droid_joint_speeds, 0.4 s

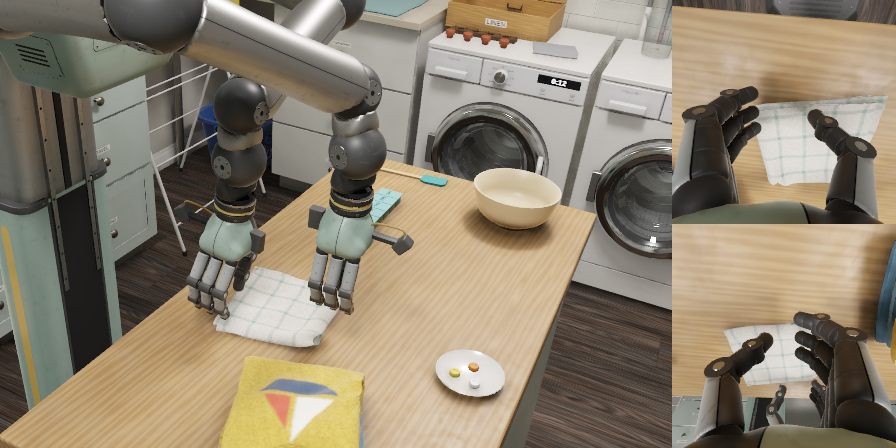R joints 101 15 -123 85 -62 15 -116, 560 -95 80, -5 0 -100, 10 -99 -1, 24, tips 0 -21 145, 23 19 146, 0 20 147, -23 19 147. L joints 88 -11 -110 86 -68 4 96, 384 -132 38, -10 -3 -99, 2 100 -3, 55, tips 0 37 145, 23 -36 147, 0 -36 147, -23 -34 147. Torso joints 844. Base. Camera 915 -909 708, -36 79 -50, 89 44 6

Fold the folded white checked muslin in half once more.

[0.00, 0.00, 0.00, 0.00, 0.00, 0.00, 0.00, 0.81, 0.000, 0.000, 0.000, 0.000, 0.000, 0.000, 0.000, 0.000, 0.000, 0.000, 0.000, 0.000, -0.03, -0.07, 0.01, -0.11, 0.00, 0.02, 0.01, 0.68, 0.000, -0.015, 0.000, 0.000, 0.019, 0.000, 0.000, 0.013, 0.000, 0.000, 0.014, 0.000, 0.000, 0.000, 0.000, 0.000]
